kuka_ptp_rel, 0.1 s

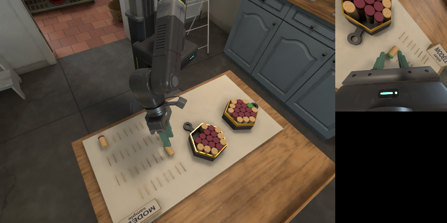R joints 55 44 80 34 39 71, 421 -473 69, 49 -8 -87, 41 -85 31, 36. Torso joints 472. Base. Camera 565 -695 632, -32 45 -83, 77 63 4

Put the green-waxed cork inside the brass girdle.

PTP_REL {A1 -0.28, A2 -0.15, A3 0.53, A4 -1.06, A5 -1.06, A6 -7.96}
